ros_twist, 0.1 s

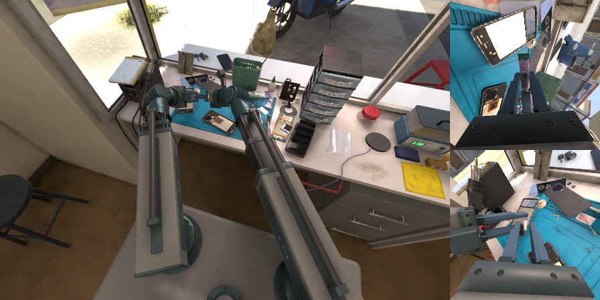R 599 313 96, 39 75 -54, 62 -65 -44, 20. L 611 347 77, 77 -16 -62, 64 22 74, 20. Camera 27 22 672, 51 16 -84, 31 -95 0

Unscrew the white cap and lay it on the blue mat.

right_twist: {linear: {x: 0.000, y: 0.000, z: 0.000}, angular: {x: 0.00, y: 0.00, z: 0.00}}
right_gripper: {position: 0.012}
left_twist: {linear: {x: 0.000, y: 0.000, z: 0.000}, angular: {x: 0.00, y: 0.00, z: 0.00}}
left_gripper: {position: 0.012}
